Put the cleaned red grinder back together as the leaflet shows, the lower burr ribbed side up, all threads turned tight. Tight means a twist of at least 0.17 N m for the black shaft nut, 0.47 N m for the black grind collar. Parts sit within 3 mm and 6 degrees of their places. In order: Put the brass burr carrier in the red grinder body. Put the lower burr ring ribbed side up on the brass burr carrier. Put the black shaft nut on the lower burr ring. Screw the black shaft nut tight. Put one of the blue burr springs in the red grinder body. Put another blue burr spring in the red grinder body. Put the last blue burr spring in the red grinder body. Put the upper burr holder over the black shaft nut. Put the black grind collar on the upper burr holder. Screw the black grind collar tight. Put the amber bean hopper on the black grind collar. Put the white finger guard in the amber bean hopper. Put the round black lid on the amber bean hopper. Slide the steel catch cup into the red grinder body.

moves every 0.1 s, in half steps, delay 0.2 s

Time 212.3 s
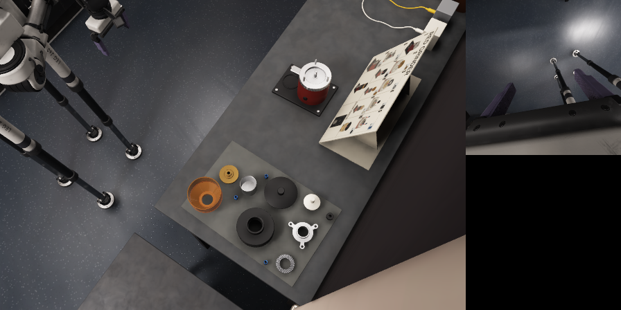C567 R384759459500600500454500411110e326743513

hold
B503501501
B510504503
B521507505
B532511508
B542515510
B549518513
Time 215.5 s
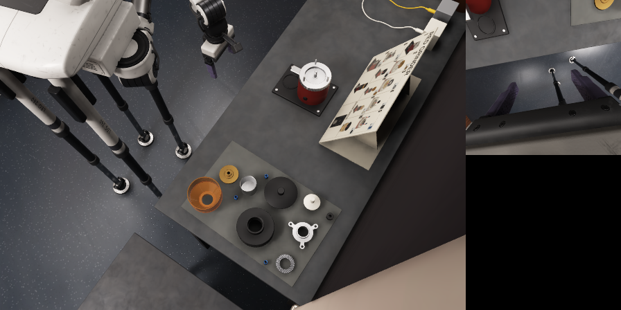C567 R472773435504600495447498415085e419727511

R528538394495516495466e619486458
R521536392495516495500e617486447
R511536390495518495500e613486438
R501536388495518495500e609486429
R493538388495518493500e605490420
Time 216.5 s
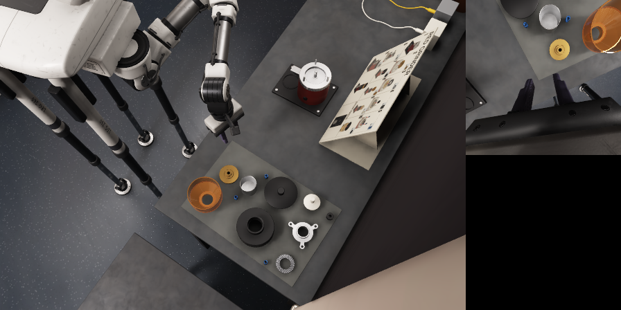C567 R474793379509599486423499436036e475722476

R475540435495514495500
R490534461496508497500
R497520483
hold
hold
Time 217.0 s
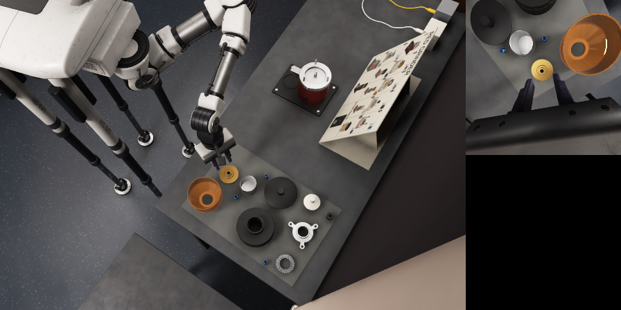C567 R469802365512598483417500444036e486724459

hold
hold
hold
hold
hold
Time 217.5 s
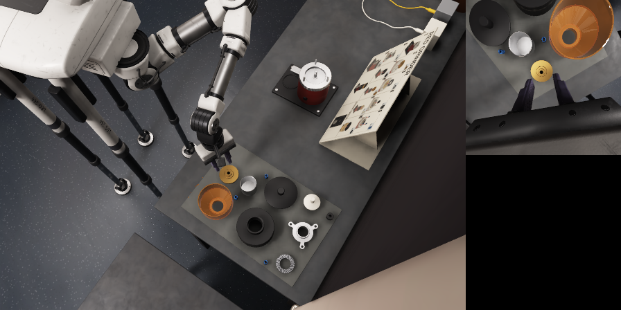C567 R469802365512598483417500444036e486724459

hold
R504520501
R507544504500498500500e507516495
R509566504e512528492
R511576506500496500500e514538491
R507568504e514538493
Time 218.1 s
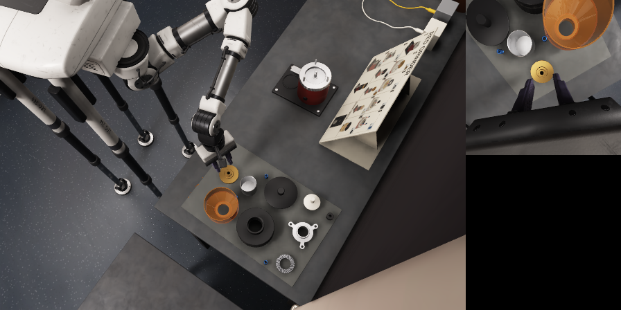C567 R470808365512598483418500443036e488728458

R505550503
R502526502
hold
hold
hold
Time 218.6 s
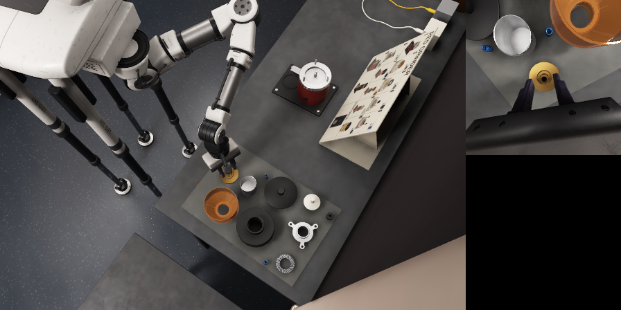C567 R471822366512598483418500442036e490734457

R502512498
R502524498
R500530500
R498524500
R498514500
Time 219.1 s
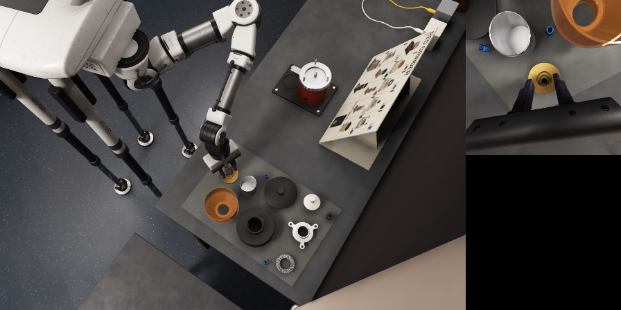C567 R472826366512598483419500442036e491737456

hold
hold
R500500502500498500464
hold
R500500500500500500500
hold
